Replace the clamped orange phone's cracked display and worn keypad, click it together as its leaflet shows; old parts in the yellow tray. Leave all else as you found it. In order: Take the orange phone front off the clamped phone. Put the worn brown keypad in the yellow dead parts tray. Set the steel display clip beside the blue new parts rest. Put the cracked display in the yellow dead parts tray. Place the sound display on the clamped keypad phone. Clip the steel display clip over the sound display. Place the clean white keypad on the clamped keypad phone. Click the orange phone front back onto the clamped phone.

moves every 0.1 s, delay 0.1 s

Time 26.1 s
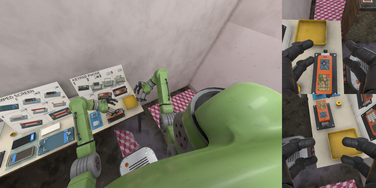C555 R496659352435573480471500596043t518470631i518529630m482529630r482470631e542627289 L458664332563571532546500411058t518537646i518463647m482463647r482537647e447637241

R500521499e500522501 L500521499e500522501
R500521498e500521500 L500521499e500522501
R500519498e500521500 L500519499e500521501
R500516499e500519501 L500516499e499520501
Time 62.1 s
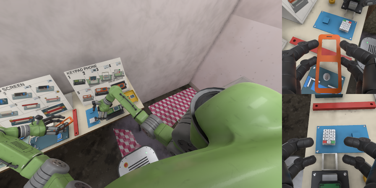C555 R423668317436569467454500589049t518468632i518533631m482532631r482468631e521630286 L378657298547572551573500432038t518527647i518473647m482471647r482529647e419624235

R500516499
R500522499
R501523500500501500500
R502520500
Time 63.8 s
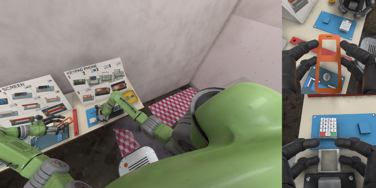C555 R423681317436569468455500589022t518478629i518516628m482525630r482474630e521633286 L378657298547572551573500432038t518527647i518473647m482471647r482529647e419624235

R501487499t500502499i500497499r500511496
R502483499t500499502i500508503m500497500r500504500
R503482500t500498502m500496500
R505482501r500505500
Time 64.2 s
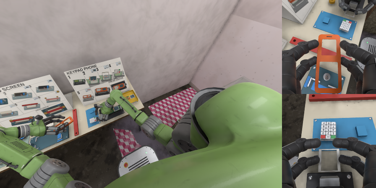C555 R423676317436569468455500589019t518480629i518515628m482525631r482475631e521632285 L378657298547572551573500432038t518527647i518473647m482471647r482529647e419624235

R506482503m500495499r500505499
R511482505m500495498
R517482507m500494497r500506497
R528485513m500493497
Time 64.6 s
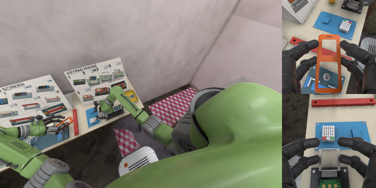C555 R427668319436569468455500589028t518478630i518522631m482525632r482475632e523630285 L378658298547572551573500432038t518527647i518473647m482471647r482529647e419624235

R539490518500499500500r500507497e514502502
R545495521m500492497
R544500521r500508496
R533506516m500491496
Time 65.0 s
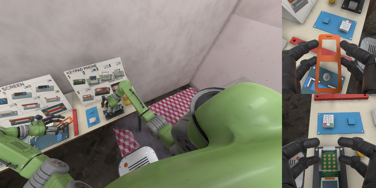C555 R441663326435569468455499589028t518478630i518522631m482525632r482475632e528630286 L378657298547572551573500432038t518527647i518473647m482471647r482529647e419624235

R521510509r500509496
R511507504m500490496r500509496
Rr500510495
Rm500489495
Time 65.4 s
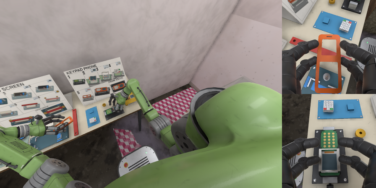C555 R450666331436569467454500589028t518478630i518522631m482525632r482475632e531630286 L378657298547572551573500432038t518527647i518473647m482471647r482529647e418624235

Rr500511495
hold
R500501499501500498500m500488494r500512495
R500502499503500496500
R500504499504500494500m500487494r500513494
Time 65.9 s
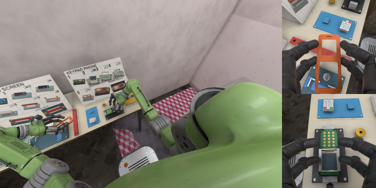C555 R450667331437570468454500589028t518478630i518522631m482525632r482475631e531630286 L378657298547572551573500432038t518527647i518473647m482471647r482529647e418624235

R500506499503500494500
R501507499502500496500m500486493r500514494
R501509499
R501510499m500485493r500515493
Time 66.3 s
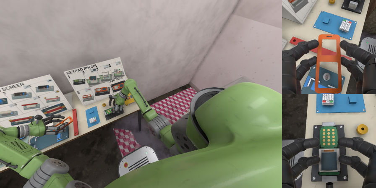C555 R450669331442576471454499589028t518478630i518522631m482525631r482475631e530630286 L378657298547572551573500432038t518527647i518473647m482471647r482529647e419624235

R502511499m500485493
R502511499r500516493
Rm500484494r500517494
Rm500484494r500518494
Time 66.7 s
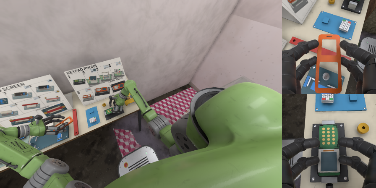C555 R450671332442577472454498589028t518478630i518522631m482525630r482474630e529631287 L378657298547572551573500432038t518527647i518473647m482471647r482529647e418624236

Rm500484494
Rm500483494r500519494
Rr500520494
Rr500521494
R502503499m500482494
R502497499r500522493
R501497500m500481493
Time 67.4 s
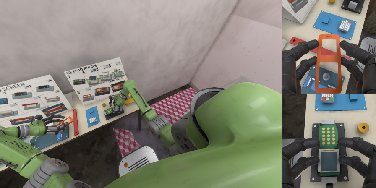C555 R450671332443577472454499589028t518478630i518522631m482525631r482475631e529630287 L378657298547572551573500432038t518527647i518473647m482471647r482529647e418624236

R501497500m500480492r500521491
Rr500522490
R500498499r500522489
Rm500480490r500523489
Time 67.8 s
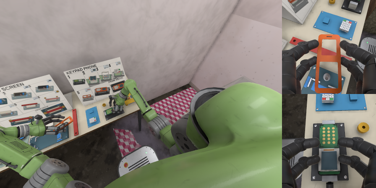C555 R450670331443577471454499589028t518478630i518522631m482525632r482475633e530630286 L378657298547572551573500432038t518527647i518473647m482471647r482529647e418624235

Rt500496500i500504500m500483490r500519489
R500499499t500490500i500509500m500489491r500513490
Rt500488505i500514507m500494501r500508500
Rt500488509i500513509m500498506r500505505
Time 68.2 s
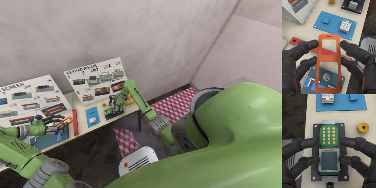C555 R450670331443577471454499589040t518471631i518528631m482525631r482475631e530630286 L378657298547572551573500432038t518527647i518473647m482471647r482529647e418624235

Rt500493508m500500509r500502508
R500501499m500504507r500499507
Rm500507505r500496505
Rt500499501m500508503r500493504
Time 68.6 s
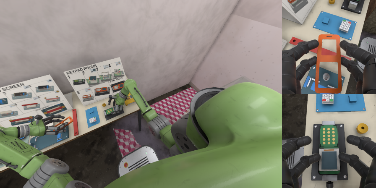C555 R450670331443577471454499589061t518462640i518539640m482528641r482473641e529630286 L378657298547572551573500432038t518527647i518473647m482471647r482529647e418624235

Rt500499500m500508501r500493501
Rt500500499m500508499r500492500
Rm500506498r500492498
Rt500499500
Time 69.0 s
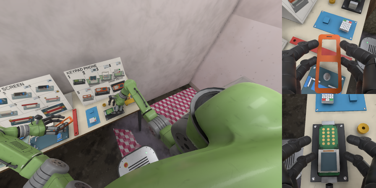C555 R450670331442577471454499589061t518462640i518539640m482537641r482466642e530630286 L378657298547572551573500432038t518527647i518473647m482471647r482529647e419624235

Rt500499501
hold
Rt500501499i500499498m500499498r500500498
R501494499t500505494i500495493m500495493r500504493
R499485498t500505493r500505493
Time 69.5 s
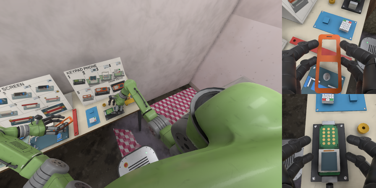C555 R450670331442577471454499589061t518461640i518538639m482539640r482462640e530630286 L378657298547572551573500432038t518527647i518473647m482471647r482529647e419624235

R487485493499501501500i500495493m500496493r500505493
R472490486499501503500i500495496m500496496r500505496
R461496480498502504500t500501498i500496498m500496497
R456497477498503504500t500502497m500497499
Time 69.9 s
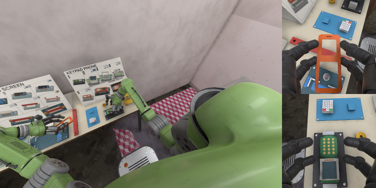C555 R444665328441575471455499589049t518466633i518532631m482532631r482468631e527629286 L378657298547572551573500432038t518527647i518473647m482471647r482529647e418624235

R454498477498503505500t500503498
R454499477498503505500t500502501i500499500r500501500
R455502477499502505500t500503501i500493498m500493498r500507498
R457507478499502505500t500502499i500501500m500500501r500501500
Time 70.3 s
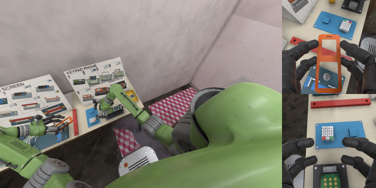C555 R424665318436571471459500591044t518469631i518529630m482529630r482470631e521629285 L378657298547572551573500432038t518527647i518473647m482471647r482529647e419624235

R467511483t500502498i500496499m500496499r500504499
R479513489t500500499i500503501m500503501r500497501
R490509494500501501500
Ri500503501
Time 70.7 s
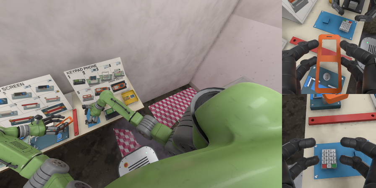C555 R408670310433568471460500592040t518471630i518527630m482527630r482473630e514630285 L379657298547572551573500432038t518527647i518473647m482471647r482529647e419624235

hold
Rr500499500
hold
R501500499
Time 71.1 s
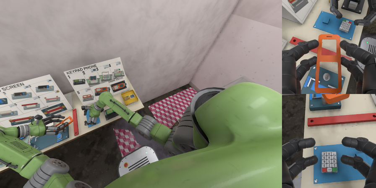C555 R408670310432568471460500592043t518470630i518529631m482529631r482471630e514630284 L378657298547572551573500432038t518527647i518473647m482471647r482529647e419624235

R501505499
R502511500500499501500
R502513500
R502513500t500502500i500499500m500499500r500501500
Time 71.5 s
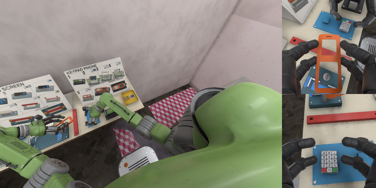C555 R408674310432567470460499591043t518470630i518529631m482529631r482471630e515631285 L378657298547572551573500432038t518527647i518473647m482471647r482529647e419624235

R501509499t500506500i500495500m500495500r500505500
R501504499
Ri500495500m500495500r500505500
Rt500502500i500495500m500495500r500505500
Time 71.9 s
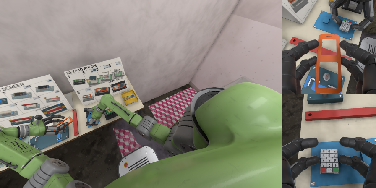C555 R408677310432567470460499591033t518476630i518525631m482525631r482475630e515632284 L378657298547572551573500432038t518527647i518473647m482471647r482529647e419624235

Ri500495500m500496500r500505500
Rt500502500i500497500m500497500
R501499500t500503500m500501500r500499500
Rt500501499i500496498m500495498r500504498
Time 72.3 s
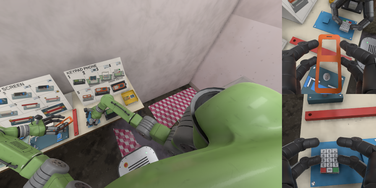C555 R408677310432567470460499592026t518478630i518520631m482522631r482478631e515632284 L378657298547572551573500432038t518527647i518473647m482471647r482529647e419624235

Rt500504497i500490495m500488494r500512494
Rt500508496i500484492m500482491r500518491
Ri500488494
Rt500495503i500509504m500498500r500502500
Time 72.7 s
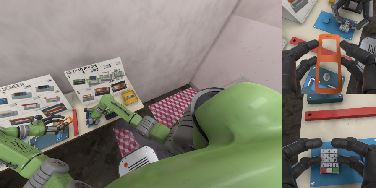C555 R408677310432567470460499592005t518486627i518507624m482522630r482478630e515632285 L378657298547572551573500432038t518527647i518473647m482471647r482529647e419624235

R502494500t500494504i500513507
R502487500
R502482500500499500500r500503500
R504480501m500497500
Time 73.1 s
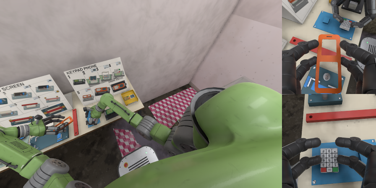C555 R408672310432567470459499591024t518480631i518519631m482522631r482478631e515631285 L378657298547572551573500432038t518527647i518473647m482471647r482529647e419624235

R509480503
R515479506m500496499r500504499
R528483513500498500500
R542490520499497500500m500496498
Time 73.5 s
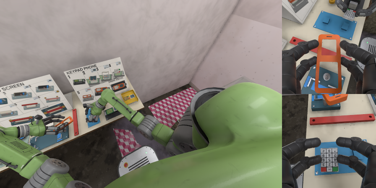C555 R415664313433567470458499591024t518479631i518520631m482522632r482479632e518629285 L379657298547572551573500432038t518527647i518473647m482471647r482529647e419624235

R550496524499497500500e520504503
R552500524500497500500m500495498r500505498e519505503
R543506520500497500500
R529510514m500495497r500505497
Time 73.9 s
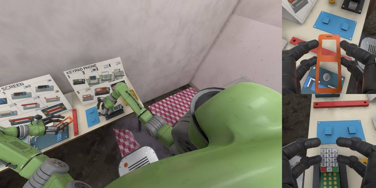C555 R435664323433567467455499589024t518479631i518520631m482521632r482478632e526631285 L378656298547572551573500432038t518527647i518473647m482471647r482529647e418624235

R516509507
R507504502r500506497
Rm500494497
hold
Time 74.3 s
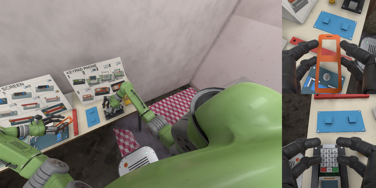C555 R439666325434567466454500589024t518479631i518520631m482522631r482478631e528631286 L378657298547572551573500432038t518527647i518473647m482471647r482529647e419624235

Rr500507497
R501501500501500498500m500493497
R500502499503500495500
R500503499503500493500r500508496
R500503499503499493500
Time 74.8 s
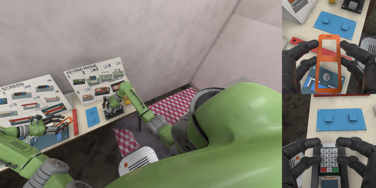C555 R439667325437571468454500589024t518479631i518520631m482522631r482478631e526630286 L378657298547572551573500432038t518527647i518473647m482471647r482529647e418624235

R500504499503499495500m500492497
R501505499
R502504500m500492496r500509496
R502502500m500491496
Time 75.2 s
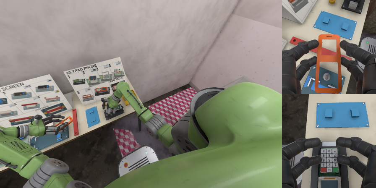C555 R439669325442576470453500589024t518479631i518520631m482522631r482478631e526630286 L378657298547572551573500432038t518527647i518473647m482471647r482529647e419624235

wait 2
Rm500490496r500510496
hold
Rt500499500i500502500m500492496r500509496
Rt500493500i500508500m500498497r500503496
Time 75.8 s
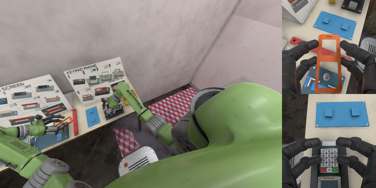C555 R439670326442576470454499589024t518479631i518520631m482521631r482478631e525630286 L378657298547572551573500432038t518527647i518473647m482471647r482529647e418624235

R501500499t500490501i500511500m500503497r500498497
Rm500504497r500496497
R502499500t500496500m500505499r500495499
Rm500506502r500493502
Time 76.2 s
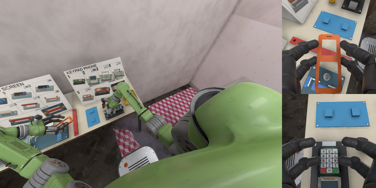C555 R439670325442576470454500589044t518470631i518530631m482525628r482475628e526630286 L378657298547572551573500432038t518527647i518473647m482471647r482529647e419624235

Rm500505503
Rm500504502r500496502
R501493499 L507499502
R502483500 L515500506500502500500
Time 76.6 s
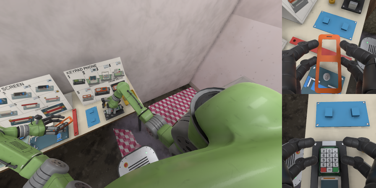C555 R439669325442576470454500589045t518469631i518531631m482530630r482470630e526630286 L379657298547572551573500432038t518527647i518473647m482471647r482529647e419624235

R506475502500501500500 L527501511500504500500
R511472505 L538502516500505500500
R523475511500502501500 L545502519500506500500
R538482518499503502500 L547502520500507500500
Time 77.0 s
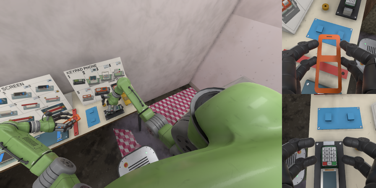C555 R444658328441575471456499590045t518469631i518531631m482530630r482470630e528626286 L394658305551572547568500427038t518527647i518473647m482471647r482529647e427627236

R547491523499504502500 L547502520500508500500
R550496525499505502500 L547503520500507499500
R552499525499505502500 L547503521501507499500
R552500526499505502500 L547503521501507500500
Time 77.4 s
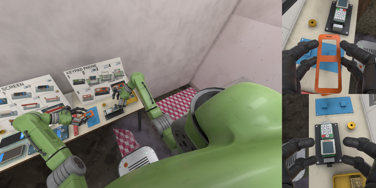C555 R461655337437573474461499592045t518469631i518531631m482530630r482470630e533626286 L411659313555572542561500421038t518527647i518473647m482471647r482529647e433629237

R551501526499505501500e513498507 L547503520500507500500
R551500525499505501500e512498510 L547503520500507499500
R543500520499504501500e510498509 L546503520501507499500e505503505
R531500515499503501500 L545503520501507500500
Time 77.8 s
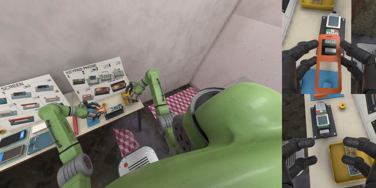C555 R483655349433571478469499595045t518469631i518531631m482530630r482470630e539624288 L431660322559572536552500415038t518527647i518473647m482471647r482529647e439631239

R517500508 L540504517500505500500
L532506514500503499500
L523507510501502499500
L517507507
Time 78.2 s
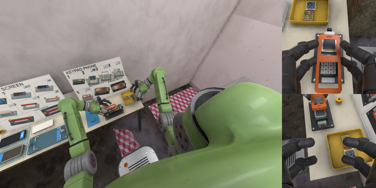C555 R489655352432570479470500595045t518469631i518531631m482530630r482470630e541623289 L447663330562572531546499411038t518527647i518473647m482471647r482529647e443632242

R500499499 L510505504
hold
hold
hold
hold
